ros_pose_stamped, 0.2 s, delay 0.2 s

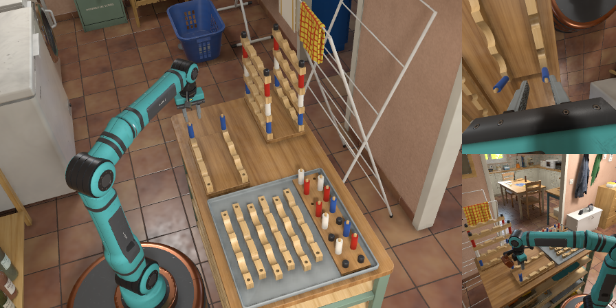R 285 483 1016, 0 0 -100, -95 -33 0, 42. Base. Camera 610 -987 2300, -9 70 -71, 100 4 -8
pose: {position: {x: 0.2848, y: 0.4830, z: 1.0160}, orientation: {x: -0.814, y: 0.581, z: 0.003, w: 0.000}}
gripper: {position: 0.0416}
base: {forward: 0.0000, left: 0.0000, turn_left: 0.000}

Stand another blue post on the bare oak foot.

pose: {position: {x: 0.3738, y: 0.4206, z: 1.0277}, orientation: {x: -0.814, y: 0.581, z: 0.002, w: 0.000}}
